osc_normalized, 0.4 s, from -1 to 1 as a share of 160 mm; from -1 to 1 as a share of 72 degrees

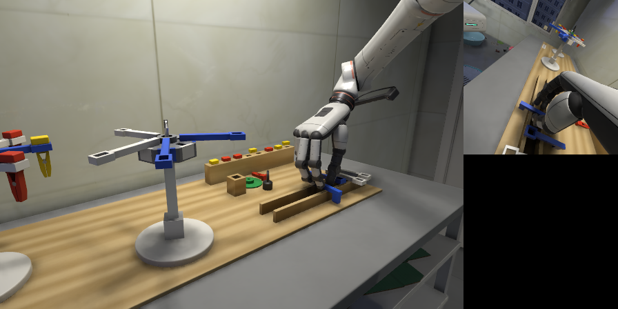R 630 -27 60, -15 5 -99, -15 99 7, 22, tips 22 45 176, 33 89 178, 9 89 178, -14 57 94, -30 56 84. Base. Camera 64 407 329, 91 -31 -29, -33 -94 -2

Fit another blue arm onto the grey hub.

[0.025, 0.003, -0.021, -0.002, -0.001, -0.005, 0.67, 0.000, 0.000, 0.000, 0.000, 0.000, 0.000, 0.000, 0.000, 0.000, 0.000, 0.000, 0.000, 0.000, 0.000, 0.000, 0.000, 0.000, 0.000]
